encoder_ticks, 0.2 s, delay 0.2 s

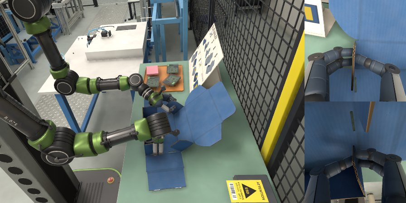R joints -9 14 85 40 -96 106, 522 -80 25, -10 -1 -99, 1 -100 1, 0, tips 0 -6 127, 12 8 129, -12 11 131. L joints 0 -4 95 57 -50 45, 623 155 54, 84 1 -54, 1 -100 0, 0, tips 0 5 128, 12 -10 130, -12 -8 130. Torso joints 663. Base. Camera 577 -667 788, -7 77 -64, 100 0 -10
1947,2206,3018,2503,953,3252,0,0,-6,127,12,8,129,-12,11,131,2053,2001,3125,2696,1481,2563,0,0,5,128,12,-10,130,-12,-8,130,663,0,0,2048

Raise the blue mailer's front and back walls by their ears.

1947,2207,3002,2507,966,3248,0,0,10,115,12,-5,122,-12,-7,121,2053,1962,3136,2749,1508,2487,0,0,-10,117,12,6,119,-12,6,122,662,0,0,2048
